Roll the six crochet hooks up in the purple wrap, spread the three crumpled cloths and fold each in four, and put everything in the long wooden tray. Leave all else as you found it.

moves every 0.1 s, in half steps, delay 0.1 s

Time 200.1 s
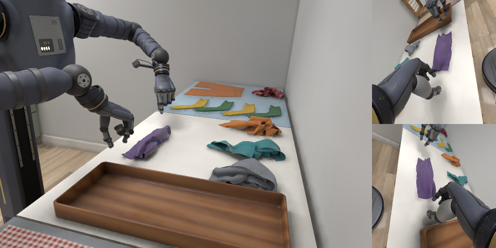C520 R454581430502600503573497569017t515524624i516569625m506543574r490540566l479539559e385532350 L478581512501600496477504597017t515476624i515431625m506457574r490460566l479461559e436511604

hold
R500504515498490496500 L493504484500512496500
R501510532497482493500 L485510465499524494500
R503512536494478492500 L482512460499530492500e530518478
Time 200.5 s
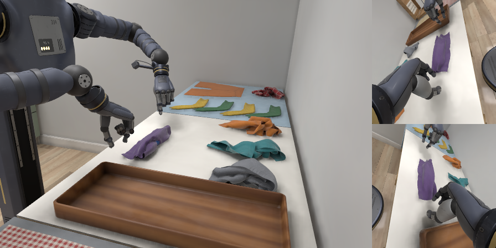C520 R454582434505600502568496574017t515524624i516569625m506543574r490540566l479539559e388533351 L476582508503600496486504599017t515476624i515431625m506457574r490460566l479461559e439513602

R504512533494478492500 L485512461498530490500t500499500e530514478
R503512531494478492500 L486512463498530490500
R502514530496478491500 L486512467500528491500
R501514528497478493500 L487512471500528491500
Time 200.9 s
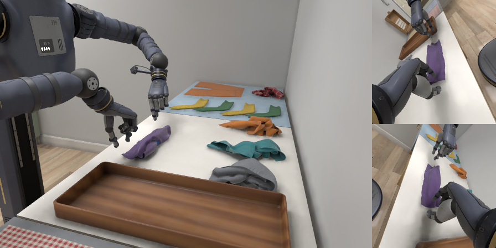C520 R455585442512599499552495585017t515524624i516569625m506543574r490540566l479539559e393536354 L473585499510599494511505599017t515475624i515431625m506457574r490460566l479461559e445517598

R502514523495478493500 L488514473499530492500t500501500
R503512521496478491500 L490514476499530492500
R501514517496478491500 L492514482498528490500
R499514513495478493500 L492514486498530490500
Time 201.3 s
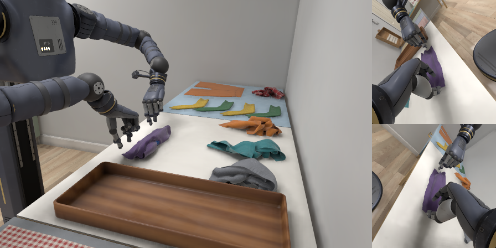C520 R455588445518598498538495592017t515524624i516569625m506543574r490540566l479539559e397538357 L471588495515598490531505595017t515476624i515431625m506457574r490460566l479461559e449521594

R500514511495480493500 L493514490499528492500
R501514508498488495500 L497514493500516496500
R501514506 L498516495
R500516504 L498516496
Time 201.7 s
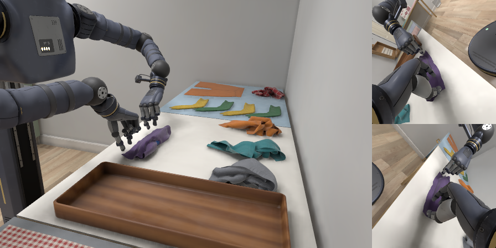C520 R456591448521598497529496596017t515524624i516569625m506543574r490540566l479539559e398539358 L470591493517598488543504590017t515476624i515431625m506457574r490460566l479461559e451523591

R501516502 L500516496
R501516502 L501516497
R502516504 L501516497
R503518501 L501516497
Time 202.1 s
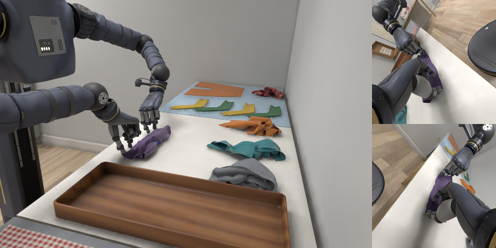C520 R456594448521598497529496596017t515524624i516569625m506543574r490540566l479539559e398540359 L470595492517598488543504590017t515476624i515431625m506457574r490460566l479461559e451525590

R502516499 L501516497
R500510500 L502510499
Rt500503500i499497500 Lt500497500i500503500
R501504502t501505499i500497499m500500499 L501504497t500496500
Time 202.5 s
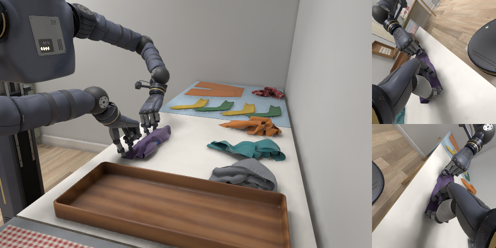C520 R456596448521598497529496596017t514524624i515569625m506543574r490540566l479539559e398541359 L470596492517598488543503590017t515476624i515431625m506457574r490460566l479461559e451526589

R503504503t501510498i500493498m500500497r500500497l500500498 Lt501492499i501507499m500500498r500499498l500500498
R504504505t502515496i502489497 L498504496t501486497i501511497m500500497r500500497l500500497
R502504504t501510498i501493499m500500497r500500497l501500497 L498504495t501485496i501512496m500500497
R500502504t501509498i501493499m500500497r500500497 L496504495t501488497i501509497m500500497r500500497l501500497
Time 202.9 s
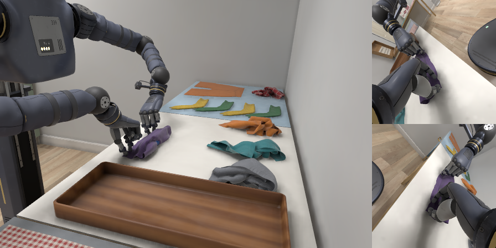C520 R457597449521598497529496596000t516536622i517559623m507543571r490540563l479539557e399542360 L470597491517598488543503590001t515465622i516441623m507457571r490460563l479461557e452526589

Rt500504500i500497500m500500497r500500497l501501498 L496502495i501506499m500500497r500500497
R502500505t500504499i500496499m500500497r500500497l500500498 L498500495t500501501i500499501m500500497l501499498
R503500507t500499501i500501501m500500497r500500497l500500498 L498498495t500504502i499497502m500500497r500500497l500500498
R502500505t500498501i499502501m500500497l500500498 L498498495t500501501i499499501m500500497l500500498
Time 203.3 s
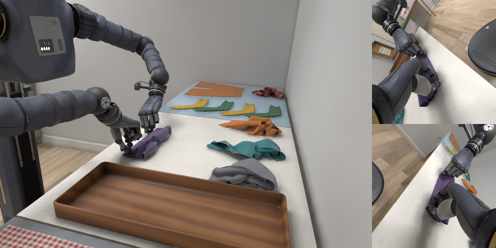C520 R457597450521598497529496596000t516540622i517557623m507543567r490540560l479540554e400542361 L470597490517598488543504590000t516462622i517444623m507456567r491460560l479461554e452527588

R502500504r500501498l500501498 L498500496t500498500i500502500m500500497r500499497l500500498
Rt500499501i499500500m500501498 Lt500495499i501505499m500500497l500499498
R500500500i500499500l500501499 Lt500494499i501505499m500499498
Rt500501500r499502499 Lt500497499m500499498r499499499l500499499
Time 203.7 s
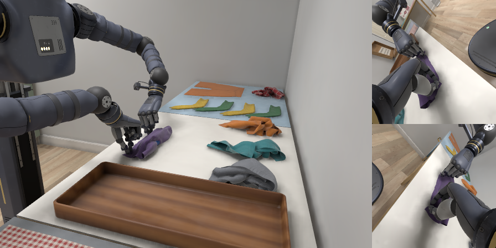C520 R457597451521598497529496596000t516539623i516557624m507544565r490541558l479541552e400543361 L469597490517598488543504590000t516458622i517447623m507456564r491459557l479460552e452527588

Rt500502500i500498500 Lt500502501i500498501l500499499
Rt500503500i500497500m500500499 Lt500502501m500499500r499498499l500499500
Rr500501499l500501499 Li499499501m500500501r500499500
Rt500503499i500497499 Lm500500502l500500501
R500500500t501504499i501496499m500501499 L500500500t500499500i500502500
R502496499500498500500r500500499e505490498 L500496500500498500500t500498500i500503499
